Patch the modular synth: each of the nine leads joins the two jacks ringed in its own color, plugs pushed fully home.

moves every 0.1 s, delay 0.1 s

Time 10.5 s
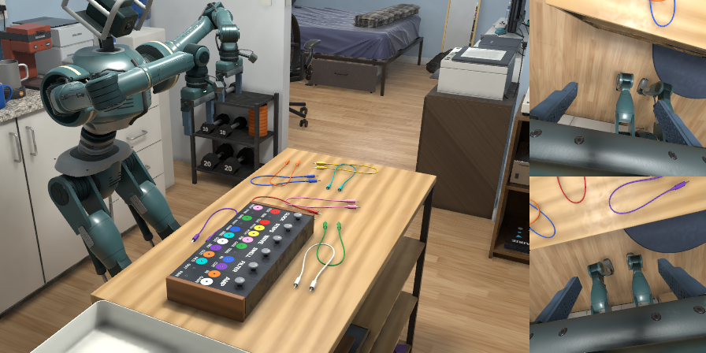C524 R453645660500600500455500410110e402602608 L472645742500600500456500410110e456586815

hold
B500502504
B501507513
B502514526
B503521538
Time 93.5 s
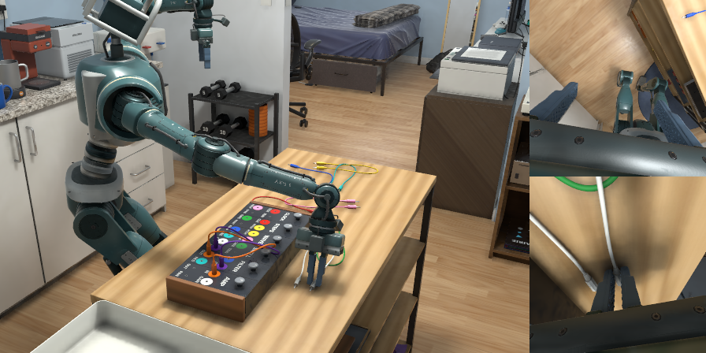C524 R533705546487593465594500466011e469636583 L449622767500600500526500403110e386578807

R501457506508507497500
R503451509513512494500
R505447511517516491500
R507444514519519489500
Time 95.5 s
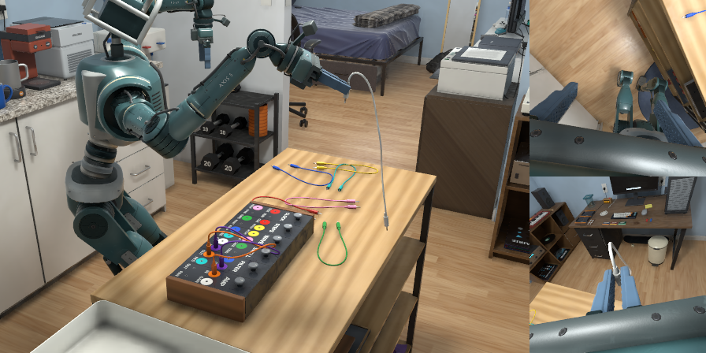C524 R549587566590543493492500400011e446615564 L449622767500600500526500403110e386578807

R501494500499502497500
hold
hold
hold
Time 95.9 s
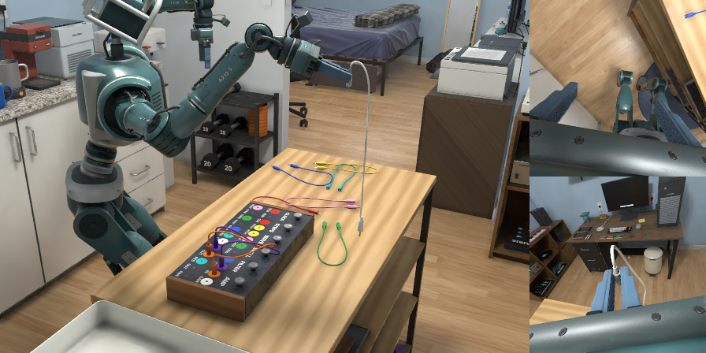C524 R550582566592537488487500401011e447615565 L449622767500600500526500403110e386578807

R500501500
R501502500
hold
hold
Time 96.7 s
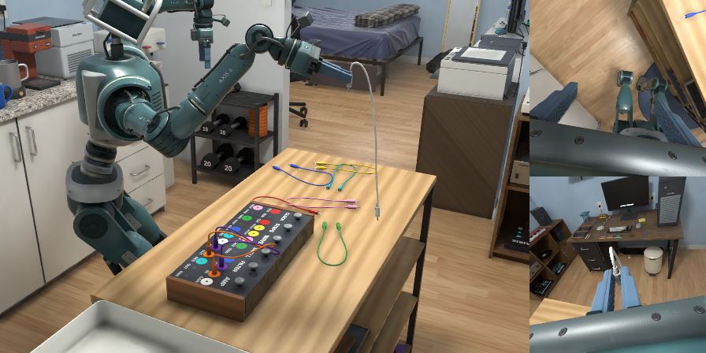C524 R550583566592537488487500401011e447615565 L449622767500600500526500403110e386578807

hold
hold
hold
hold
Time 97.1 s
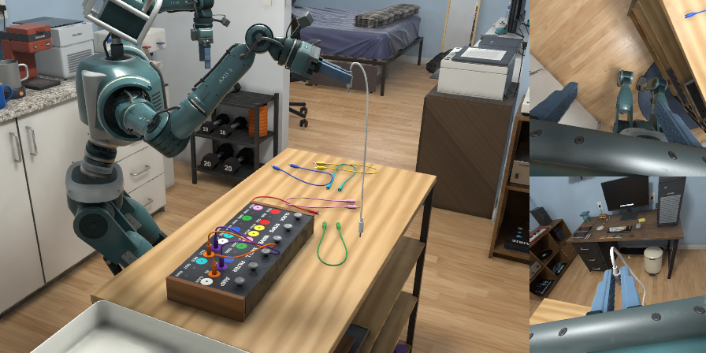C524 R550583566592537488487500401011e447615565 L449622767500600500526500403110e386578807

hold
hold
hold
hold
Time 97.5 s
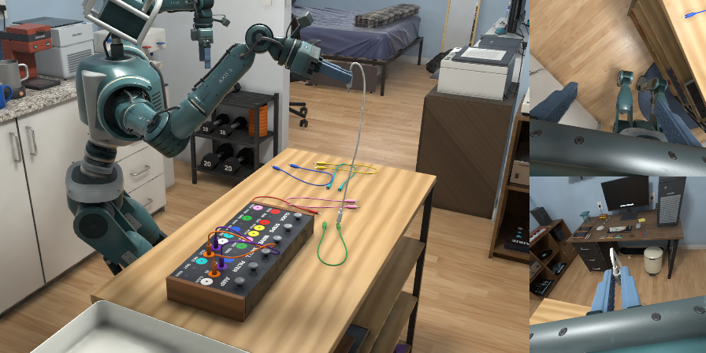C524 R550583566592537488487500401011e447615565 L449622767500600500526500403110e386578807

hold
hold
hold
hold
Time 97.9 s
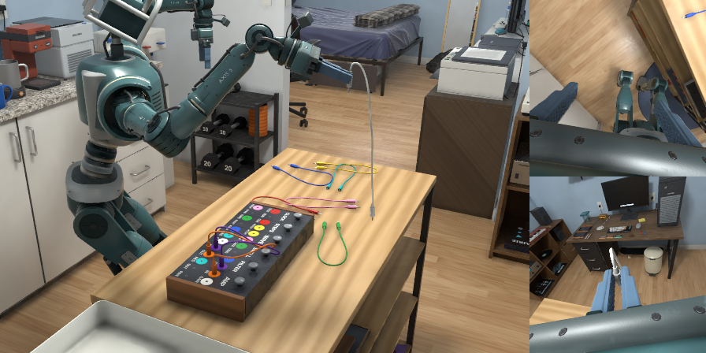C524 R550583566592537488487500401011e447615565 L449622767500600500526500403110e386578807

hold
hold
hold
hold
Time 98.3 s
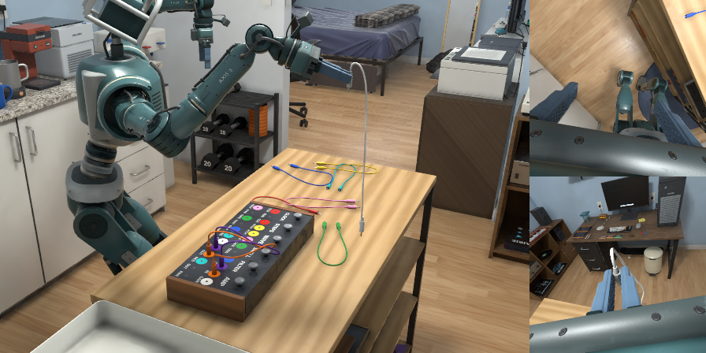C524 R550583566592537488487500401011e447615565 L449622767500600500526500403110e386578807

hold
hold
hold
hold
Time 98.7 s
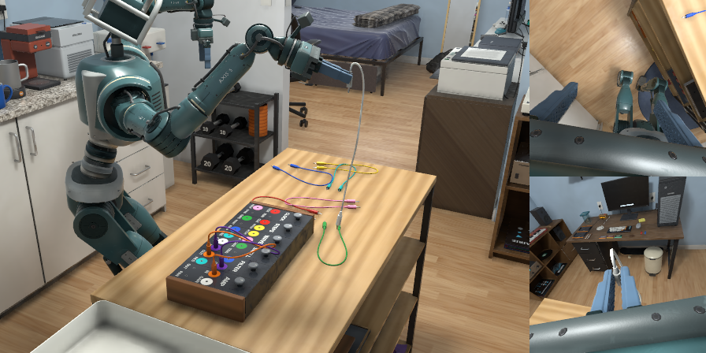C524 R550583566592537488487500401011e447615565 L449622767500600500526500403110e386578807

hold
hold
hold
hold
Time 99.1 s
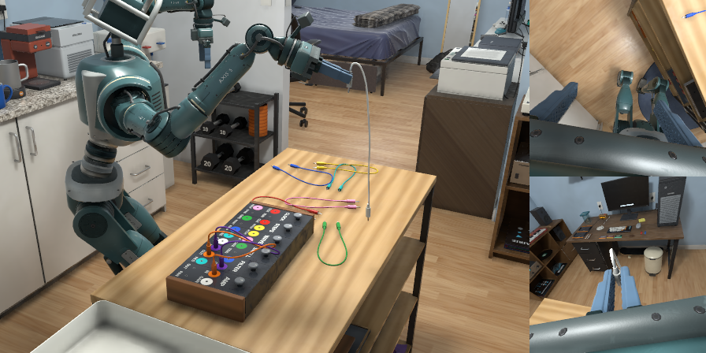C524 R550583566592537488487500401011e447615565 L449622767500600500526500403110e386578807

B497499500
B486494500
B471488500
B459483500
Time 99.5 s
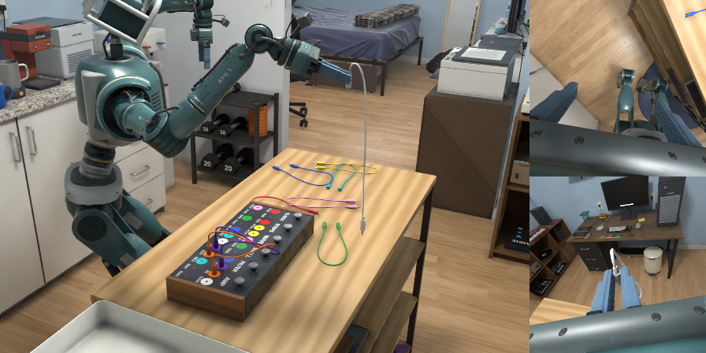C524 R549583566592537488487500401011e445615563 L447622766499600500526500403110e384578806

B456482500
B460484500
B472489500
hold
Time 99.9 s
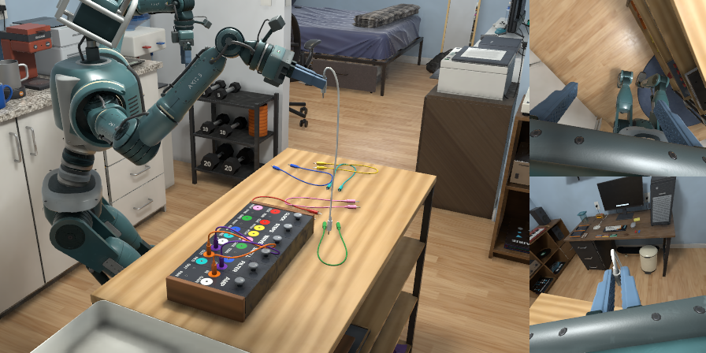C524 R533582553592537488487500401011e430615552 L431622754500600500526500403110e369578795

hold
hold
hold
hold
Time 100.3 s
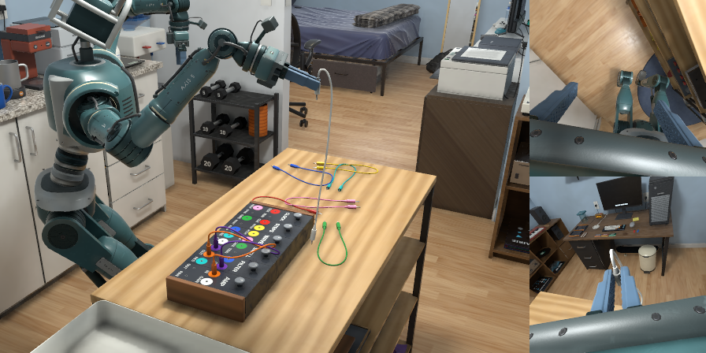C524 R531583553592537488487500401011e427615550 L430622753500600500526500403110e367578793

hold
hold
hold
hold
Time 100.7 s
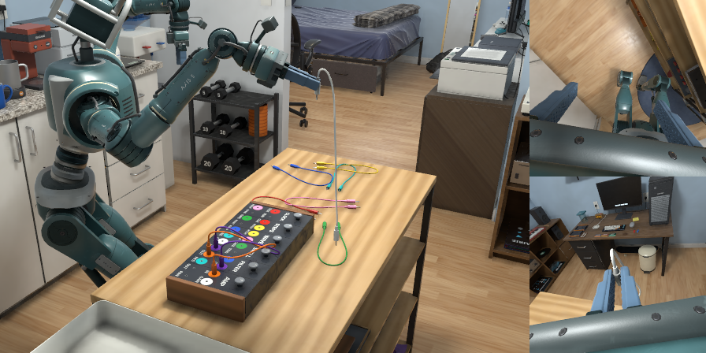C524 R531583552592537488487500401011e428615550 L430622753500600500526500403110e367578793

hold
hold
hold
hold
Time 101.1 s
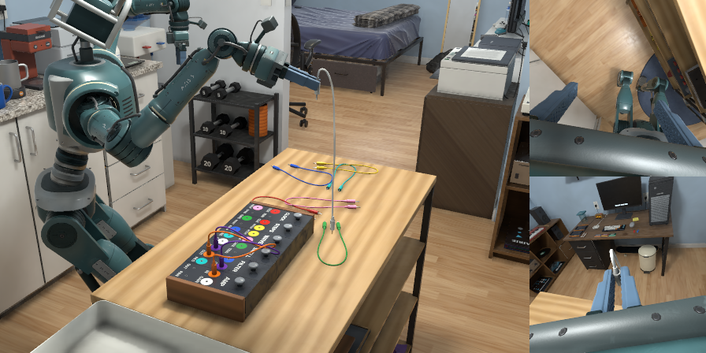C524 R531583552592537488487500401011e427615550 L429622753500600500526500403110e367578793

hold
hold
hold
hold
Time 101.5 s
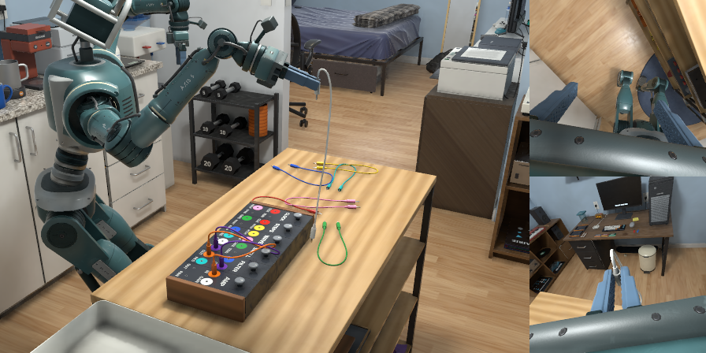C524 R531583552592537488487500401011e427615550 L429622752500600500526500403110e367578793

hold
hold
R503501494500508501500
R507503489501516502500
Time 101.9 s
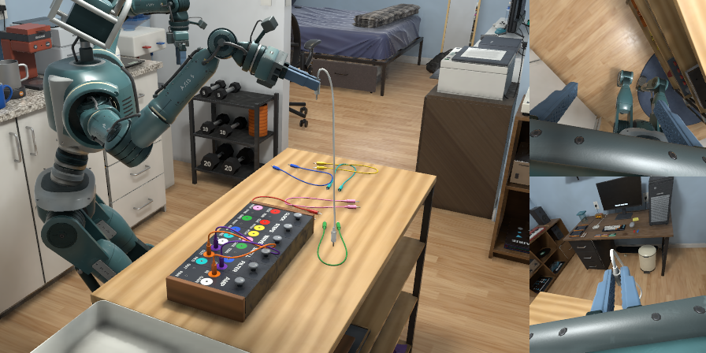C524 R531583552592537488487500401011e427615550 L429622752500600500526500403110e367578793

R509509488501519503500
R507517488501518503500
R504528491501513502500
R502537496500508502500
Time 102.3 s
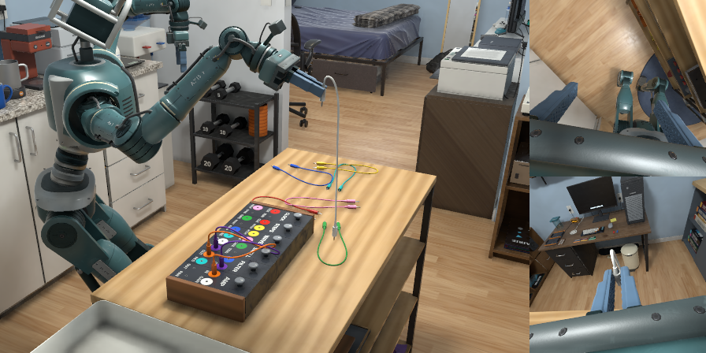C524 R534586548585541467463500407011e432614553 L429622753500600500526500403110e367578793

R501541498500504502500
R501543500501502502500
R500545500501501502500
R500545500501501502500
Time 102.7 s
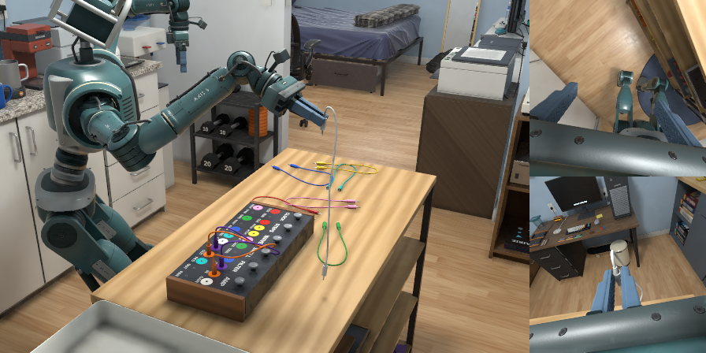C524 R534603546581543460456500410011e428618550 L429622753500600500526500403110e367578793

R500545500501501502500
R500545501501501501500
R499544500501501501500
R496543498501502502500
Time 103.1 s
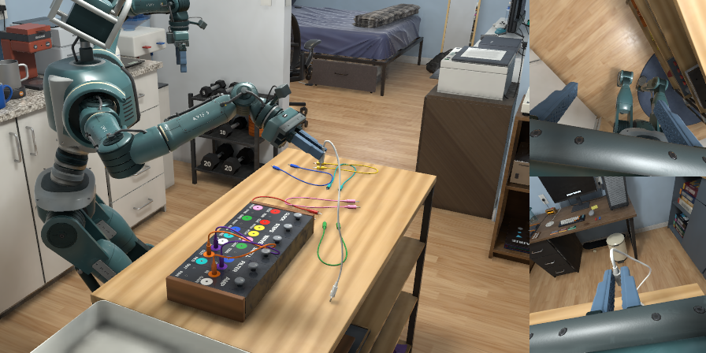C524 R534622547579545459455500411011e423621548 L429622753500600500526500403110e367578793

R488539494501502502500
R478535489502502503500
R466529482502503503500
R456525477502503503500e458494488
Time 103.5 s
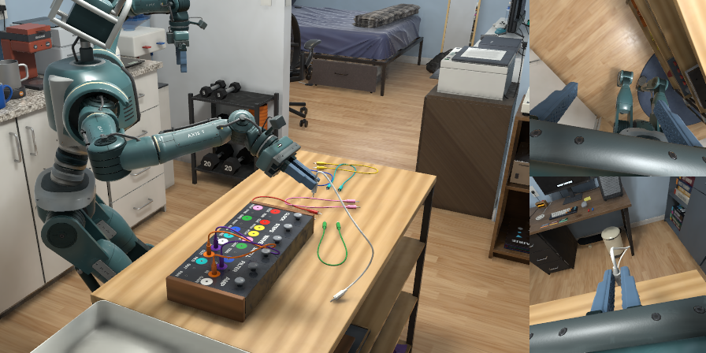C524 R529639544577548458452500412011e416622545 L429622753500600500526500403110e367578793

R451522474502503504500e452495491
R448521473503504504500
R447521472502504504500
R447521471502504504500
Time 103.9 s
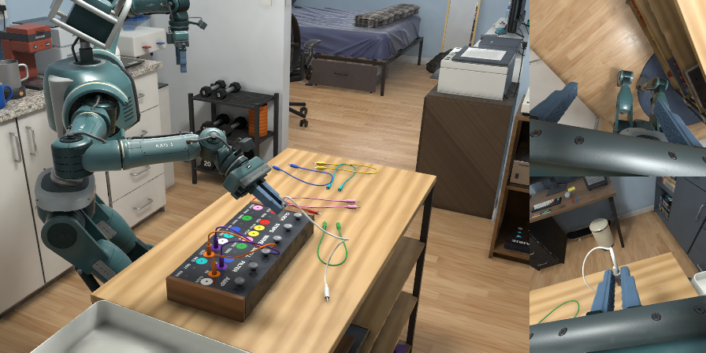C524 R509649534572553456448500415011e397619541 L429622752500600500526500403110e367578793

R448521472503504504500e454492505
R449521473503504504500e455495507
R451522477502503504500
R457522482502503503500
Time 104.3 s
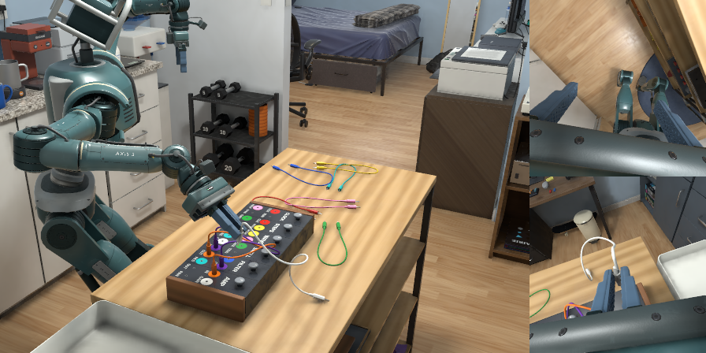C524 R487658521567558454443500418011e376616543 L429622752500600500526500403110e367578793

R468525493
R479527503501502501500
R490528512
R496526516
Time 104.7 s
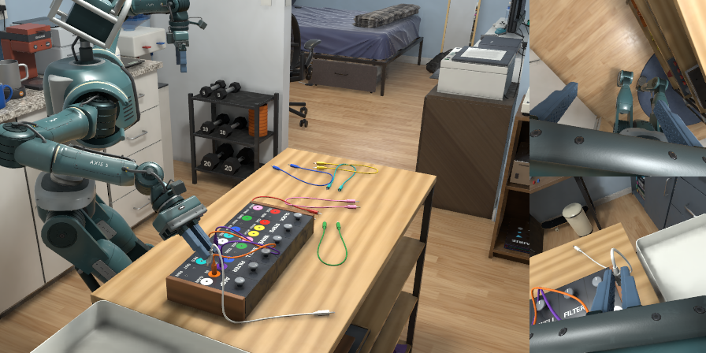C524 R472668518564561453440500420011e365615546 L429622753500600500526500403110e367578793

R498522515
R499516511
R499508506
hold
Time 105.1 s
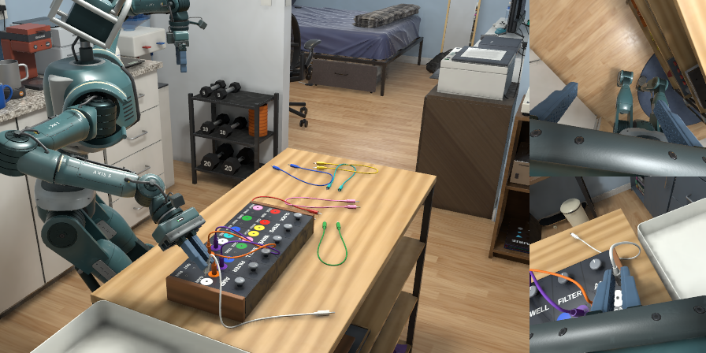C524 R471678524563561453440500420011e366619546 L429622753500600500526500403110e367578793

R500500500
hold
hold
hold
hold
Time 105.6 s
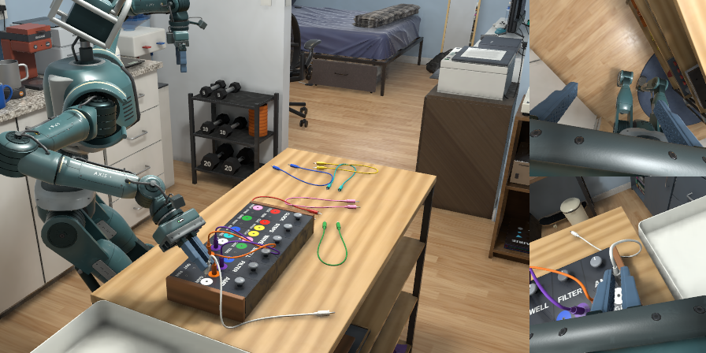C524 R471678524563561453440500420011e366620545 L429622753500600500526500403110e367578793

R500499500
hold
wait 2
R496498504502500502500
R492496508503500505500
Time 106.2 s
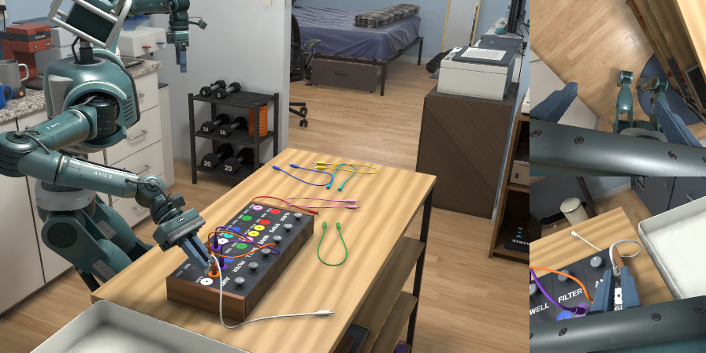C524 R471678524563561453440500420011e366620545 L429622753500600500526500403110e367578793

R490494511504500507500
R489494511505500507500e496490503
R491495509505500506500
R493496507503500504500
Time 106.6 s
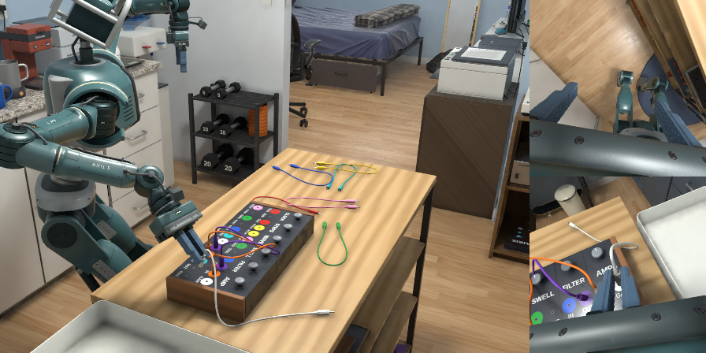C524 R467676528558569456440500420011e364615546 L429622753500600500526500403110e367578793

R496497504
hold
hold
hold
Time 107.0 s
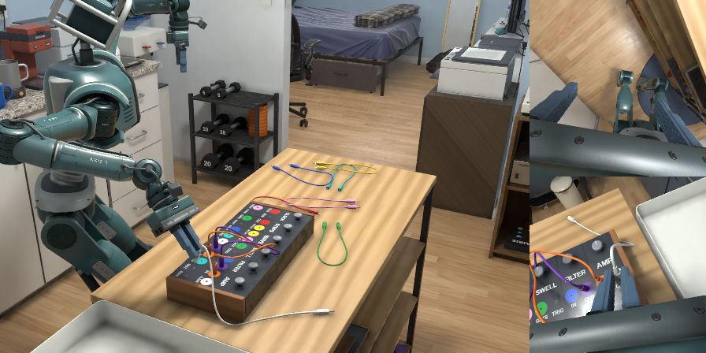C524 R465675530555572458440500420011e363613547 L429622752500600500526500403110e367578793

R505502497499500498500
R509503495497500496500
R512505495495500494500
R513505495495500494500
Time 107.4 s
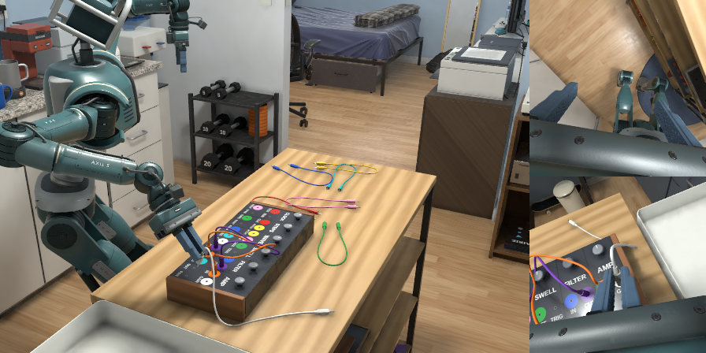C524 R468676529558569456440500420011e364615546 L429622752500600500526500403110e367578793

R511504495495500495500
R508503497496500496500
R504501499
hold
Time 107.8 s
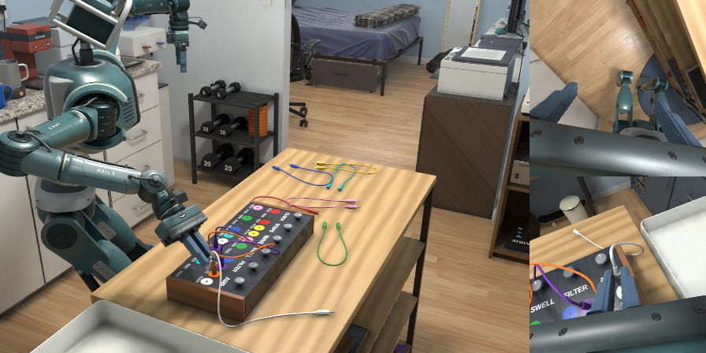C524 R472677527562562452440499420011e367619545 L429622752500600500526500403110e367578793

hold
hold
R497505500495500493500
R495509501490500487500
R495510503488500484500e480539509
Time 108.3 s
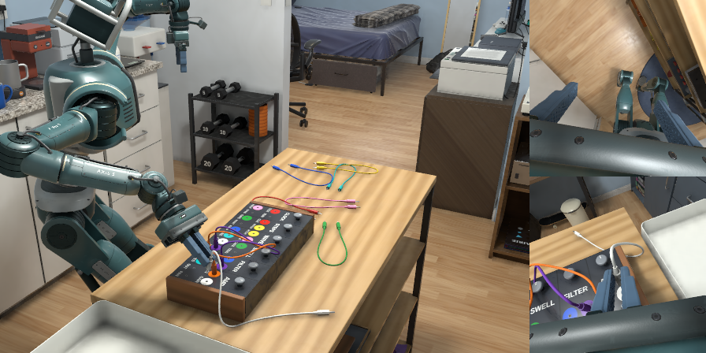C524 R471678527564558450440499420011e366621545 L429622753500600500526500403110e367578793

R496509503489500485500e482542512
R498506503493499490500e489530510
R499502502
hold
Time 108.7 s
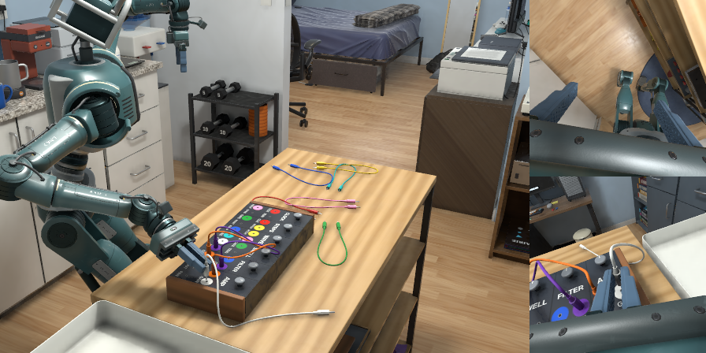C524 R470682528574537444440499420011e359636550 L429622752500600500526500403110e367578793

hold
hold
hold
R500501500
R501502500499501501500
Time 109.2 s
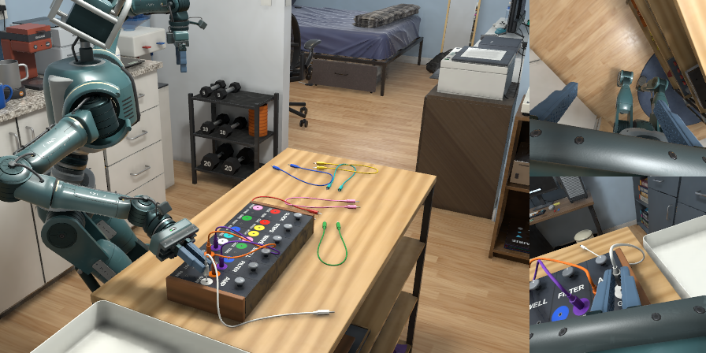C524 R469682529574537444440499420011e359636550 L429622753500600500526500403110e367578793

R501503500
R500505500
R500506500
R500506499
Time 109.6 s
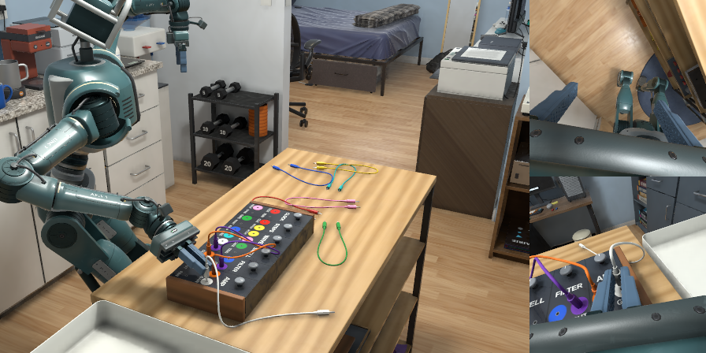C524 R470684529574537443440498420011e360637549 L429622753500600500526500403110e367578793

R500507499
R500510499501500501500
R500509498501500502500
R500508498
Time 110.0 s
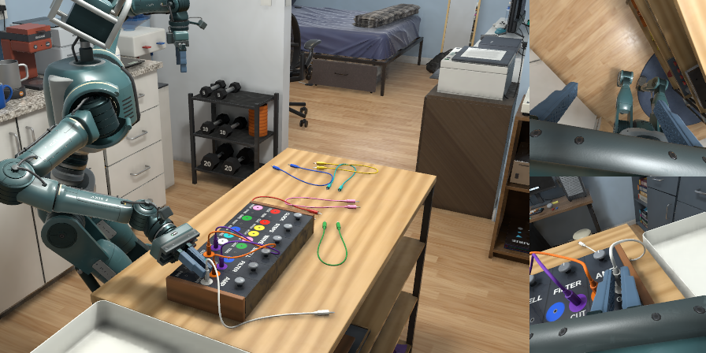C524 R470685529574537444440498420011e360638550 L429622753500600500526500403110e367578793

R500510498502500502500
R499512498
R499514498
R499516498502501503500
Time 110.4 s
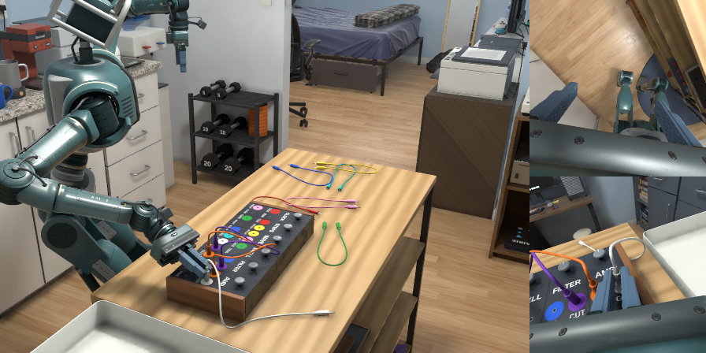C524 R470686529574537444440498420011e360638549 L429622753500600500526500403110e367578793

R500515498
R499517498503500504500
R499520498
R499521498504500505500
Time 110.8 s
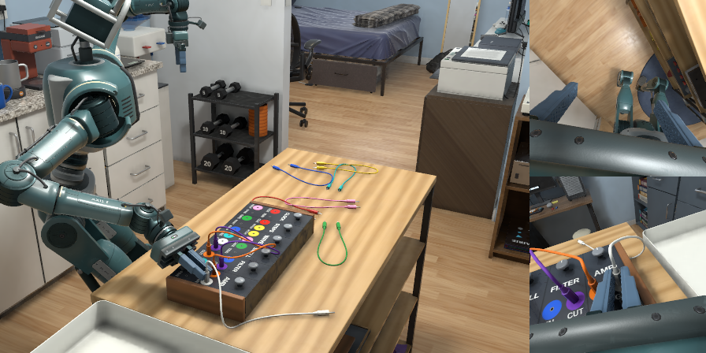C524 R470687529574537444440498420011e361640550 L429622753500600500526500403110e367578793

R501501498500500500500
hold
hold
hold
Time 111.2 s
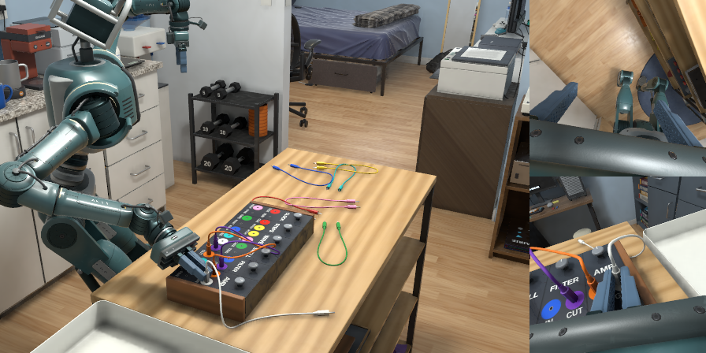C524 R470688529574537444440498420011e360640550 L429622752500600500526500403110e367578793

hold
hold
R501501499
R500501500500501500511
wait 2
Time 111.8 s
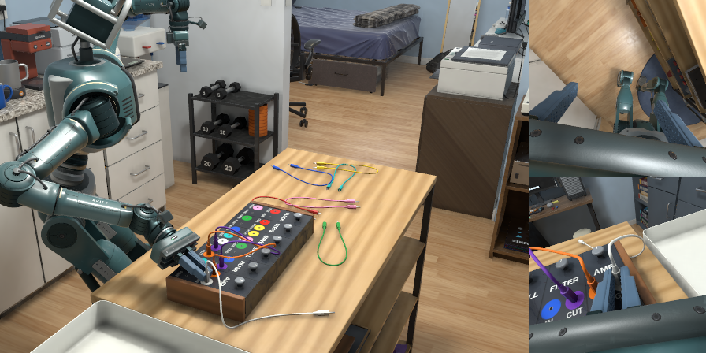C524 R470688529574537444440498420013e360640550 L429622753500600500526500403110e367578793

hold
R499498501
R494491504
R488482509e489481501
